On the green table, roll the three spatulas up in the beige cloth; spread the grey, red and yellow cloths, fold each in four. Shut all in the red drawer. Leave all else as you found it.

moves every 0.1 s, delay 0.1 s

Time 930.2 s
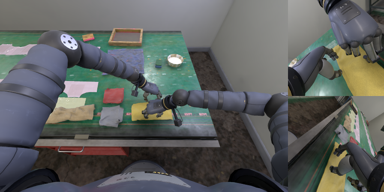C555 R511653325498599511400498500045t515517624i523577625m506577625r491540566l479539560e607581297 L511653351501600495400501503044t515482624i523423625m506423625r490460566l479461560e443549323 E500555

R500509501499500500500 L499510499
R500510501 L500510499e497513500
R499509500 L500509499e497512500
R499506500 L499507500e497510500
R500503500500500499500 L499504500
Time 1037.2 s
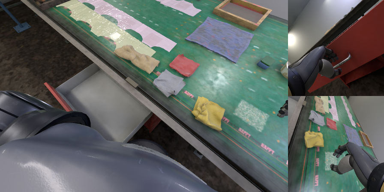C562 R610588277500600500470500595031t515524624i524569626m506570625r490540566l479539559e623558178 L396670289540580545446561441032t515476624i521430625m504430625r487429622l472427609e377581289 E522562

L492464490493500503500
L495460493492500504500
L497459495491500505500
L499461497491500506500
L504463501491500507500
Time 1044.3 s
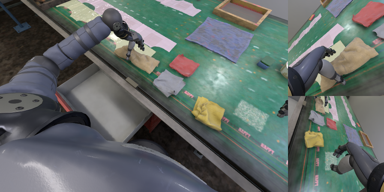C562 R610588277500600500470500595031t515524624i524569626m506570625r490540566l479539559e623558178 L488617380494600494432491427096t515512623i522394624m504394625r488394622l472398604e407586325 E522562

L500509499
hold
hold
L500500500
hold
Lt500496501i499504501m500505500r500504500l500504502
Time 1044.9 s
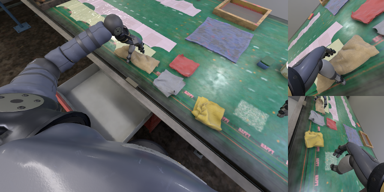C562 R610588277500600500470500595031t515524624i524569626m506570625r490540566l479539559e623558178 L488621380494600494432491427096t515512623i522394624m504394625r488394622l472398604e407587324 E522562

Li499505501l500505503
Lt500496501i500505500m500505500r500504500l500505503
Lt500493500i500500499m500505500r500504500l500505502
Lt500494500m500505500r500504500
Lt500495500m500505500r500504500l500505502
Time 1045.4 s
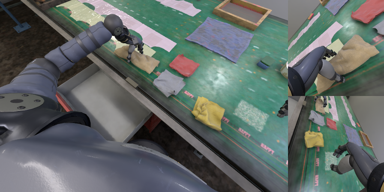C562 R610588277500600500470500595031t515524624i524569626m506570625r490540566l479539559e623558178 L488621380494600494432491427087t515504624i521405627m504401625r488400622l473408608e407587324 E522562

Lt500494500m500505500r500504500l500505501
Lt500494500m500505500r500504500
Lt500494500i501491498m500505500r500504500l500503500
Lt500494500m500505500r500504500l500503500
Lt500494500m500505500r500504500l500504500
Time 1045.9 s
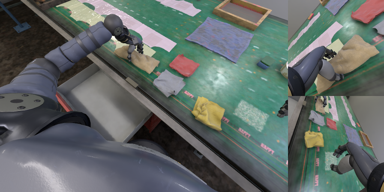C562 R610588277500600500470500595031t515524624i524569626m506570625r490540566l479539559e623558178 L488621380494600494432491427076t515496624i521401626m504409625r488406622l473415610e407587324 E522562

L500501500t500495500m500505500r500504500
Lt500495500m500505500r500505500l500503500
L500501500t500495500m500505500r500505500l500503500
L500501500m500505500r500505500
Lt500496500m500505500r500505500l500503500
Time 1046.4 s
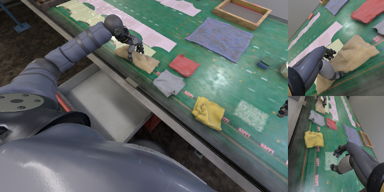C562 R610588277500600500470500595031t515524624i524569626m506570625r490540566l479539559e623558178 L488621380494600494432491427067t515488624i521398625m504416625r488413622l473420610e407587324 E522562

Lt500496500m500505500r500505500l500503500
L500501500m500505500r500505500l500503500
Lm500505500r500505500l500503500
Lm500505500r500505500l500503500
Lm500501500r500505500l500503500
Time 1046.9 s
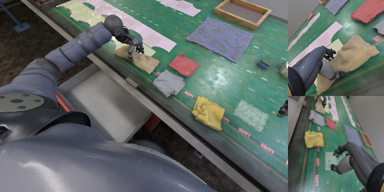C562 R610588277500600500470500595031t515524624i524569626m506570625r490540566l479539559e623558178 L488621380494600494432492427065t515488624i521398625m504419626r488421622l473425610e407587324 E522562

Lt500497500i499500500m500501499r500492500l500488500
Lt500491499i500503501m500503499l500485500
Lt500486499i500506502m500505499
Lt500485498
L500501500i500505501m500507499
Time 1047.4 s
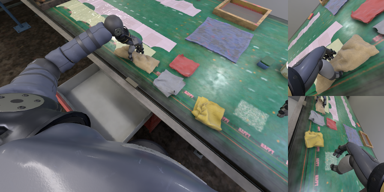C562 R610588277500600500470500595031t515524624i524569626m506570625r490540566l479539559e623558178 L488621380494600494432491427061t516485624i521401626m504417626r488414622l473411609e407587324 E522562

Lr500501500l500501500
Li500503501
hold
hold
hold
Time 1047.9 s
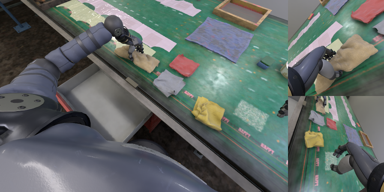C562 R610588277500600500470500595031t515524624i524569626m506570625r490540566l479539559e623558178 L488621380494600494432492427059t516483624i521403627m503416626r488414622l473412609e407587324 E522562

hold
hold
hold
hold
L499500500
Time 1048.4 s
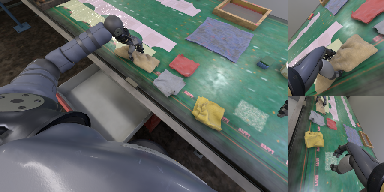C562 R610588277500600500470500595031t515524624i524569626m506570625r490540566l479539559e623558178 L488621380494600494432492427059t516483624i521403627m503416626r488414622l473412609e407587324 E522562

hold
hold
L500501500
hold
hold
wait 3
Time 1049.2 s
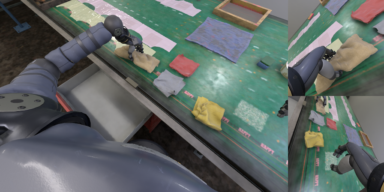C562 R610588277500600500470500595031t515524624i524569626m506570625r490540566l479539559e623558178 L488621380494600494432492427059t516483624i521403627m503415626r488414622l473412609e407587324 E522562

L500500500
hold
L500501500
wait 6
L500500500
hold
hold
hold
